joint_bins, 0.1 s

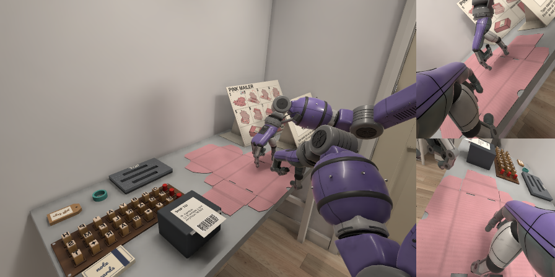R joints 61 20 -33 76 63 -83 -41, 515 -81 39, -17 -3 -98, 34 94 -9, 42, tips 15 8 124, 16 85 126, 6 44 74, -10 40 66. L joints 28 29 -39 135 7 -77 28, 382 49 78, 13 -6 -99, -90 41 -14, 27, tips 17 -18 107, 16 -76 107, 6 -44 74, -10 -40 66. Torso joints 461. Base. Camera 177 614 449, 62 -68 -39, -73 -68 1

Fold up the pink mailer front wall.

122 129 133 131 131 138 122 113 128 128 128 128 128 128 128 128 128 128 128 128 128 128 128 128 128 128 128 71 128 128 128 128 128 128 128 128 128 128 128 128 128 128 128 128
